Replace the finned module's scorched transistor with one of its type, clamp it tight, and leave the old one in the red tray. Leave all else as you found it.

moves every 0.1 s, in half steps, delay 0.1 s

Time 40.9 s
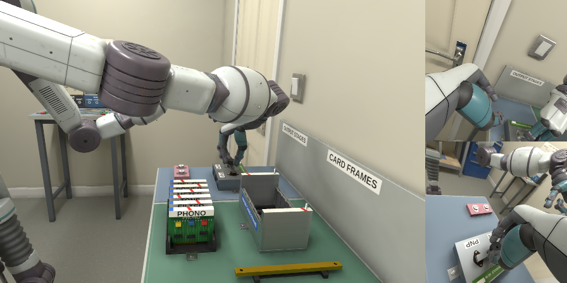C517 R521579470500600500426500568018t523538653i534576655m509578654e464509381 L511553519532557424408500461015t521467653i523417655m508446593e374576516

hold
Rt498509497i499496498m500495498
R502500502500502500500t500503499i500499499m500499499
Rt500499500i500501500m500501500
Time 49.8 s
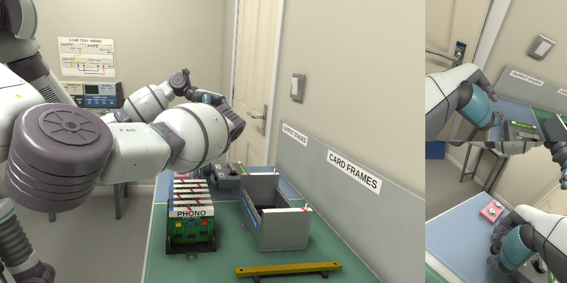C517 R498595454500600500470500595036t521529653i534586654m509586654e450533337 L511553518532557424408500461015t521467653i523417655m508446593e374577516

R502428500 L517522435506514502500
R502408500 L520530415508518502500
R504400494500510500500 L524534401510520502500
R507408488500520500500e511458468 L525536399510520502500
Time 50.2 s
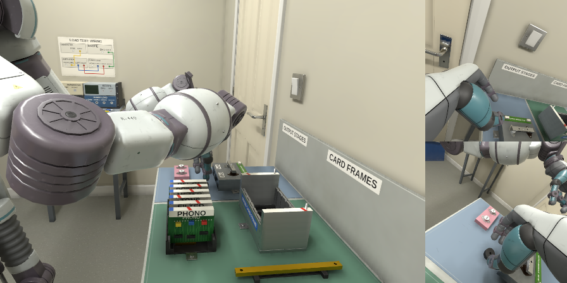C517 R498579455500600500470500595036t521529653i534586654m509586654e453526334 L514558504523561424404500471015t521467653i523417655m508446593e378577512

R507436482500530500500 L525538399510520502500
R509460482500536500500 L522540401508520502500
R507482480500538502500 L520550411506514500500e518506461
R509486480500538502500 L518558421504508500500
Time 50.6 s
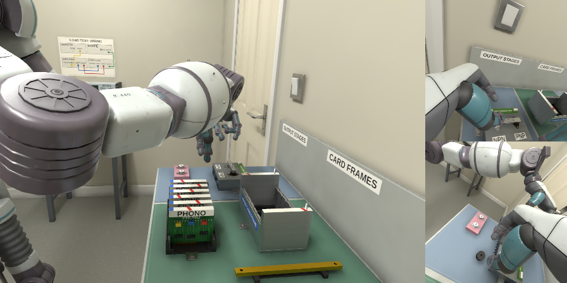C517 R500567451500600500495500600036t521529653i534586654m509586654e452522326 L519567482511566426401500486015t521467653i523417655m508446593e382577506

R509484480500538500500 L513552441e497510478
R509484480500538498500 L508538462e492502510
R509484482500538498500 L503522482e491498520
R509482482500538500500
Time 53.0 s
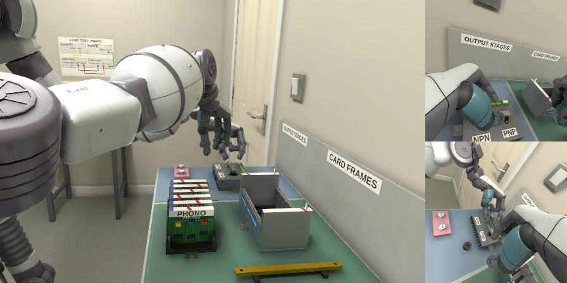C517 R505559440500600500561500579041t521525654i533593656m508581651e447521314 L521576473510567426401500487015t521467653i523417655m508446593e381578506

Rt500466497i493528497m501481454
Rt500478496i492518496m501494466
Rt500490498m501498482
hold
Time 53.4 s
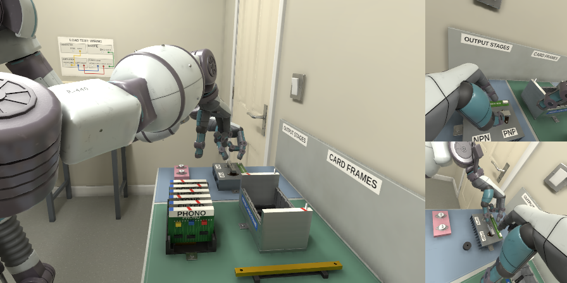C517 R505559440500600500561500579083t521488652i523628653m508556598e447521314 L521576473510567426401500487015t521467653i523417655m508446593e381578506

Rm500499497
Rt500508502i500497501 L500506500
Rt500511502i500494502m500500499 L500520498
Rt500512501i500491502 L500532498
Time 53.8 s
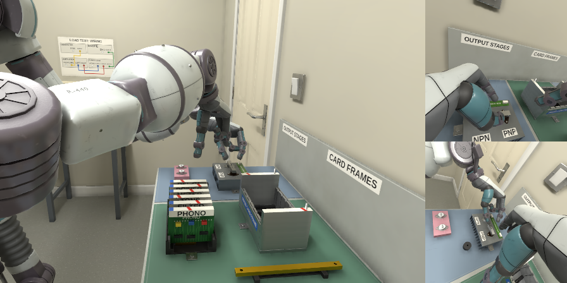C517 R505559440500600500561500579080t521491653i522628653m508554594e447521314 L521576473510567426401500487015t521467653i523417655m508446593e381578505

Rt500511500i500490501 L500532498
Rt500509499i500490500 L500524500
Rt500509499i500491499 L500522500
Rt500508499i500491500 L500518500
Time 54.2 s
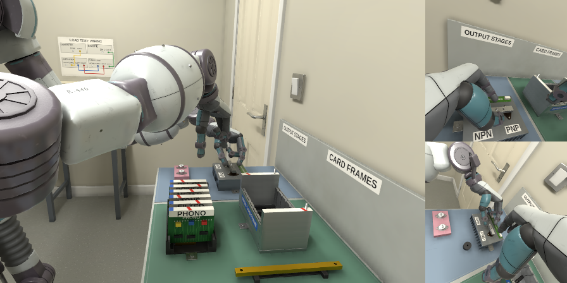C517 R505559440500600500561500579059t521505653i522614655m508555593e447521314 L521582473510567426401500487015t521467653i523417655m508446593e380579505

Rt500509495i499490498 L498512500
Rt501511487i500490492
Rt503511483i502490487 L500500500
Rt502507486i503491484
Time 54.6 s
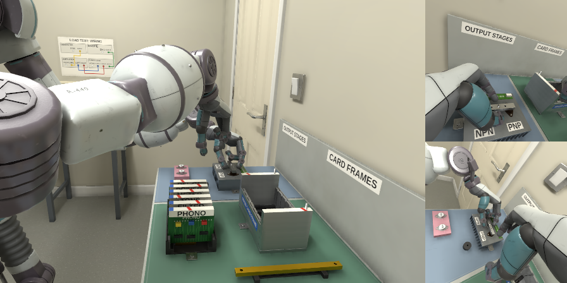C517 R505559440500600500561500579038t522519644i522600649m508555593e447521314 L521584473510567426401500487015t521467653i523417655m508446593e379579504

Rt501506493i502491489
Rt500507497i502491494
Rt500507499i501491499
Rt500507499
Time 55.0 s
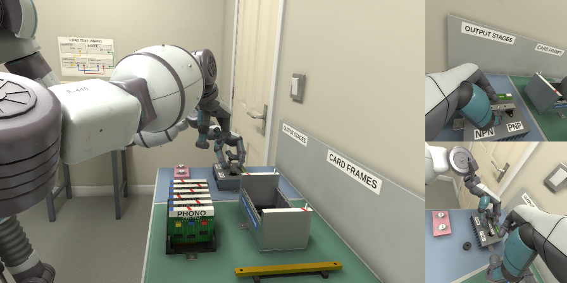C517 R505559440500600500561500579023t524528634i525588635m508555593e447521314 L521584473510567426401500487015t521467653i523417655m508446593e379579504

Rt500496501i500499500
Rt501500499i501495498m500500498
Rt500499500i500499500m500500499 Lt500497500i500501500
Rt500504499m500500501 Lt500494500i500505500
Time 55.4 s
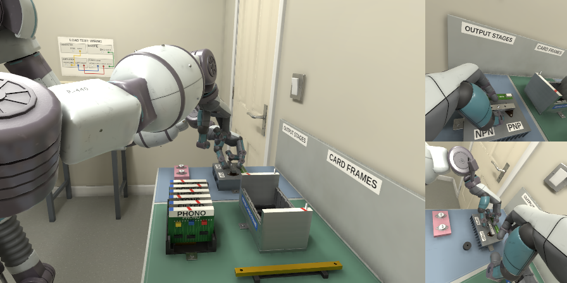C517 R505559440500600500561500579018t524529633i526582635m508555592e447521314 L521584473510567426401500487015t521467653i523417655m508446593e379579504

Rt500501500i500501500m500500501 Lt500494500
Rt500503499i500497498m500500498 Lt500494500i501505500
Rt500502500i500501500m500499500 Lt500495500i501505500
Rt500501500i500499500m500500501 Lt500495500i501505500
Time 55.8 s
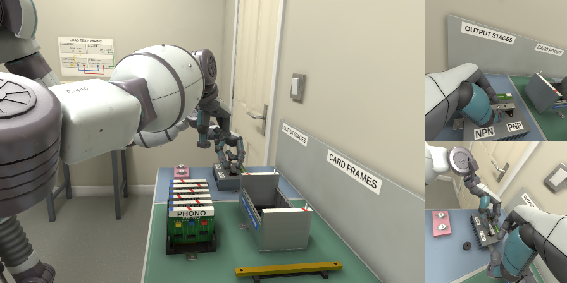C517 R505559440500600500561500579015t524532633i526581634m508554592e447521314 L521584473510567426401500487006t521460654i524423655m508446593e379579504

Rt500501501i500502501 Lt500500499i500505500
Lt500501499i500505500
Li500505500
hold
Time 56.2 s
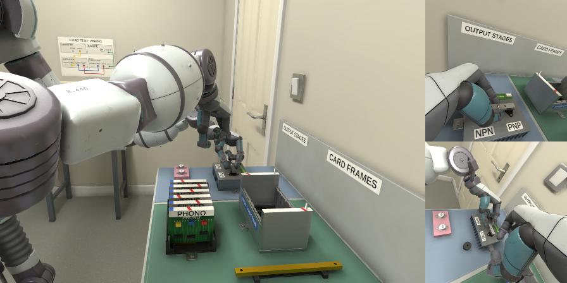C517 R505559440500600500561500579015t524534634i526583635m508554593e447521314 L521584473510567426401500487003t521460653i524429655m508446593e379579504

Lt501495499i501503499m500500499
Lt501490498i501506498m500500496
Lt501487497i501508497
L500494500t501489497m500500496
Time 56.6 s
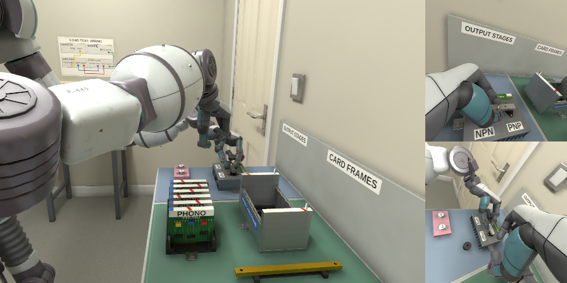C517 R505559440500600500561500579015t524534634i526583635m508554593e447521314 L521584473510567426401500487001t521459653i524430655m508445590e379579504

L500486500t501489497i502510496m500500496
L500480500m500500496
L500480500m500500496
L500480500m500500496
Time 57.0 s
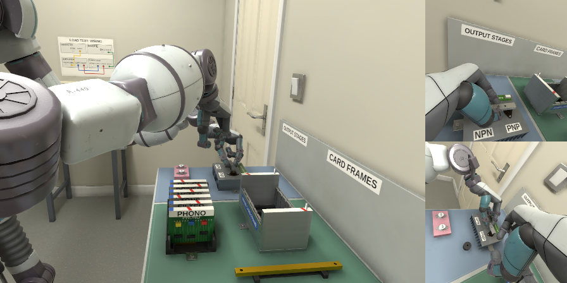C517 R505559440500600500561500579015t524534634i526583635m508554593e447521314 L521582473510567426401500487000t521459653i525431654m508445585e380578505

L500476502
L500458504t503489497i501509497m500500496
L499440512498500500500
L490434540496494500500
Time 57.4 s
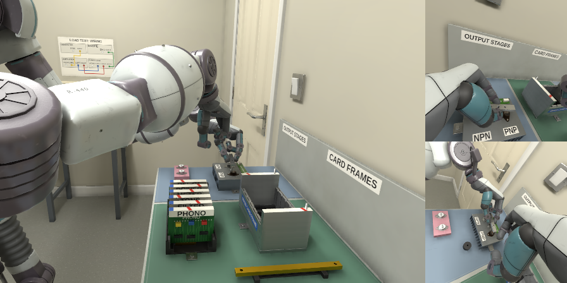C517 R505559440500600500561500579015t524534634i526583635m508554593e447521314 L521575473510567426401500487000t520458653i525431655m508445581e382577507

L481444573494488500500m500499498
R509510512498500502500 L472458597492484500500
R523518529 L471460605492484498500
R540532548496500504500e527502559 L473466605492484498500e469500529
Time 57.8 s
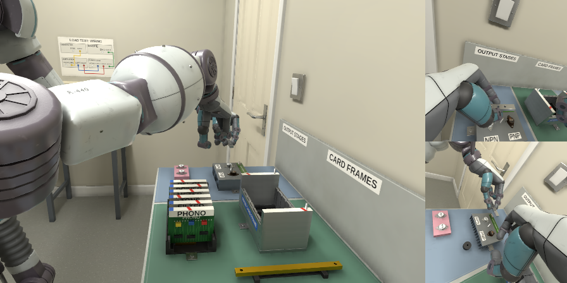C517 R506560441499600499561501579015t524534634i526583635m508554593e449522317 L517564488517564425402500478001t521458653i524430655m508444578e377576514

R551542558494502504500 L475468605492482498500e471500525
R559546567494502504500 L476468599492484498500e473498525
R557548567494502504500 L474468595492484498500
R549554558496502504500 L479474575494488500500
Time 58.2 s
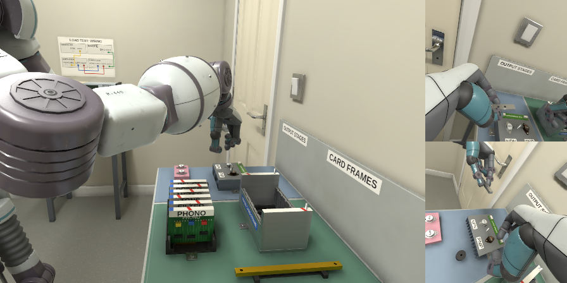C517 R518570455495600495561507579015t524534634i526583635m508554593e455523334 L512556511528559424406501466001t521458653i524430655m508444578e371576519

R538560546496502502500 L484484551496492500500
R523556525 L493490526
R512540509
R502524498
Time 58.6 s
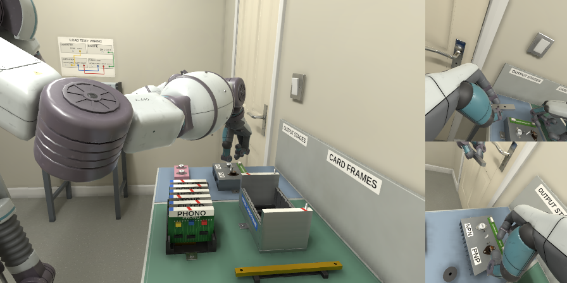C517 R523580461493600493562510578015t524534634i526583635m508554593e456526344 L510554518531557424407500462001t521458653i524430655m508444578e370575522

hold
L500500500
hold
hold
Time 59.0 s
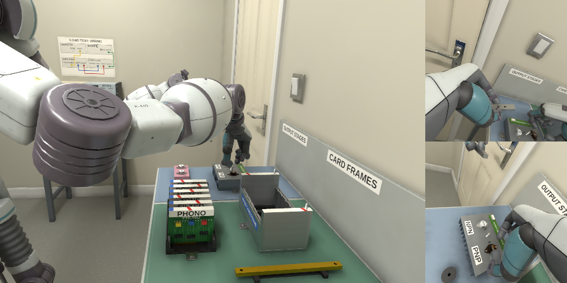C517 R523581461494600493562509578015t524534634i526583635m508554593e455527344 L510554518531557424407500462001t521458653i524430655m508444578e370575522

hold
R504516502
R506530504
R504534504
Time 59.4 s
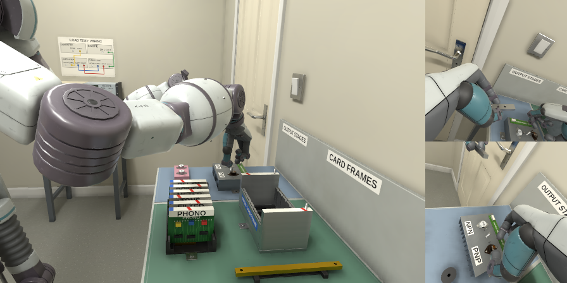C517 R523583461494600493562509578015t524534634i526583635m508554593e455528345 L510554518531557424407500462001t521458653i524430655m508444578e370575522

R502522502500500498500
R500516500
R498516500
R500512500
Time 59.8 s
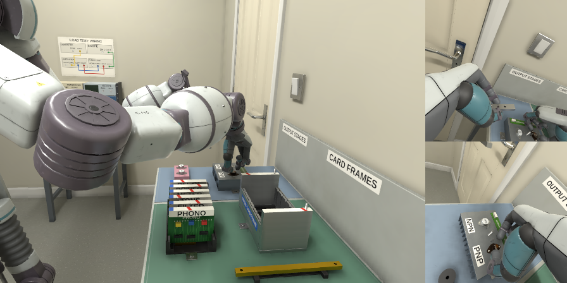C517 R524588462495600493562509578015t524534634i526583635m508554593e454530346 L510554518531557424407500462001t521458653i524430655m508444578e370575522

hold
hold
hold
hold
Rt500504500i500497500 Lt504489497
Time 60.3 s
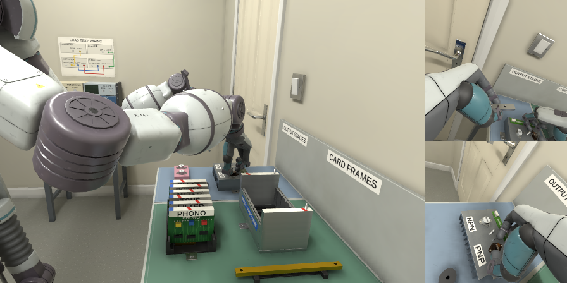C517 R524589462495600493562509578015t524534634i526583635m508554593e454530346 L510554518531557424407500462001t521458653i524430655m508444578e370575522

Rt500505500i500495500
Ri500495500
Ri501495500
Rt500497499i501495500
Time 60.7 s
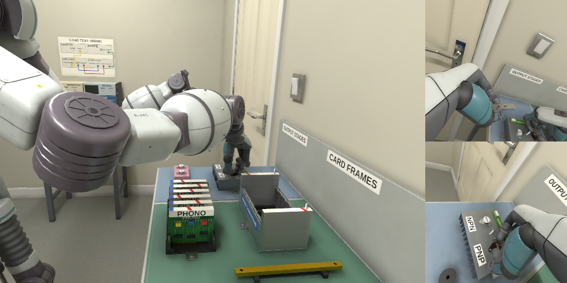C517 R524589462495600493562509578008t524538634i526577635m508554593e454530346 L510554518531557424407500462001t522458653i524430655m508444578e370575522

Ri501495500
R500500500i500495500
Ri500495500
Ri501495500
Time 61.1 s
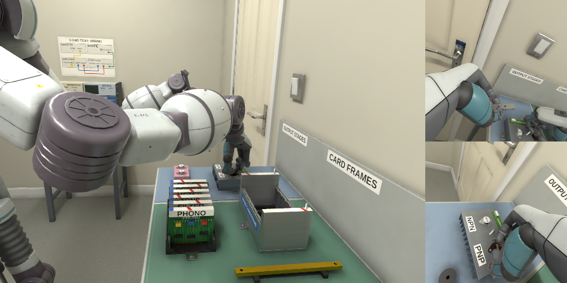C517 R524589462495600493562509578008t524535633i527571636m508554593e454530346 L510554518531557424407500462001t522458653i524430655m508444578e370575522

Rt500501500i500499499m500500499
Rt500503499i500498497m500500496
Rt500504499i500497497
Ri501496498m500500496
Rt500504499i501494498m500500496
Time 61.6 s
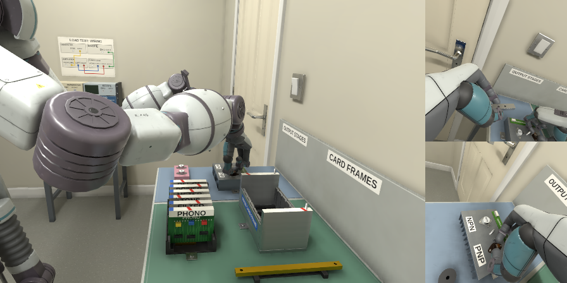C517 R524589462495600493562509578006t525537633i527572635m509555590e454530346 L510554518531557424407500462001t522458653i524430655m508444578e370575522

Rm500500496 L500500500500498500500
Rm500500496
Rm500500496
hold
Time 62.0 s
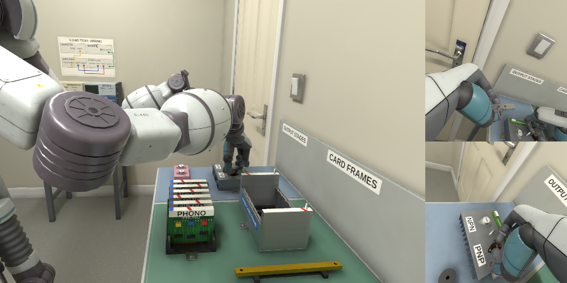C517 R524589462495600493562509578005t524537633i527571636m509555584e454530346 L510554518532557424408500462001t522458653i524430655m508444578e369575521

Rm500500496
hold
R500500500
Rm500501498 Lt501489497
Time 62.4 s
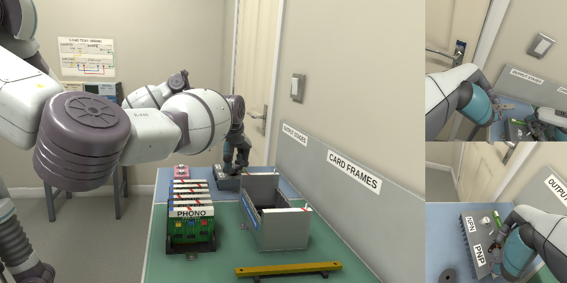C517 R524589462495600493562509578005t524537633i527571636m509555580e454530346 L510554518532557424408500462001t522458653i524430655m508444578e369575521

R502498500
R502496500
R500492500
R500488500
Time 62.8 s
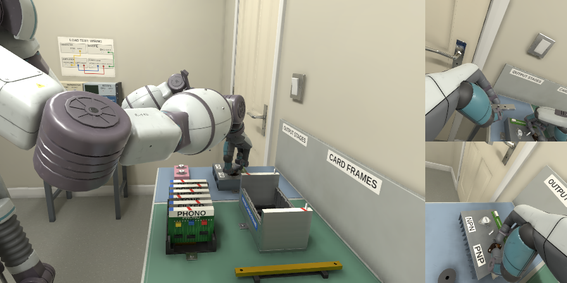C517 R524588462495600493562509578006t524537633i527571636m509556578e454529346 L510554518532557424408500462001t521458653i524430655m508444578e369575521

R500482500e506488496
R500478500502500500500e506486494
R500470498508506502500
R502458492516512505500
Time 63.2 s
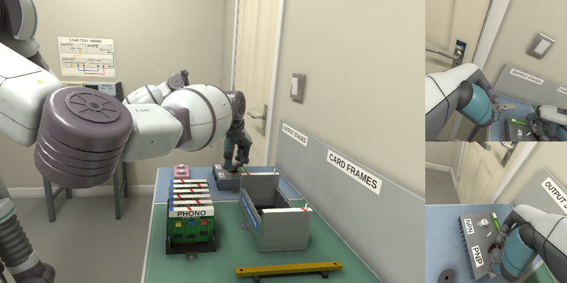C517 R524585462495600494562508578006t524537633i527571636m509556578e455527344 L510554518532557424408500462001t521458653i524430655m508444578e369575521

R507442476526522509500
R512428458538530512500
R519424437544536512500
R524430419547540514500
